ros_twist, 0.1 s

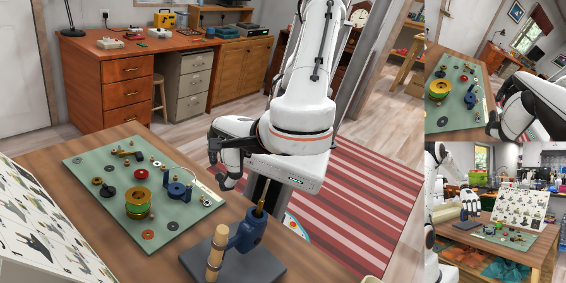R 518 -66 113, -10 -14 -98, -72 -67 17, 14, tips 24 41 155, 24 92 156, 9 62 105, -14 57 94, -30 56 85. Base. Camera 1015 96 520, -79 -30 -53, -43 89 15

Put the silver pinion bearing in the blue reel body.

twist: {linear: {x: 0.002, y: 0.007, z: -0.025}, angular: {x: -0.02, y: -0.22, z: -0.70}}
gripper: {position: 0.015}
thumb: {thumb_x: 0.000, thumb_y: 0.000, thumb_z: 0.000}
index: {index_x: 0.000, index_y: 0.000, index_z: 0.000}
middle: {middle_x: 0.000, middle_y: 0.000, middle_z: 0.000}
ring: {ring_x: 0.000, ring_y: 0.000, ring_z: 0.000}
little: {little_x: 0.000, little_y: 0.000, little_z: 0.000}
cmd_vel: {linear: {x: 0.000, y: 0.000}, angular: {z: 0.00}}
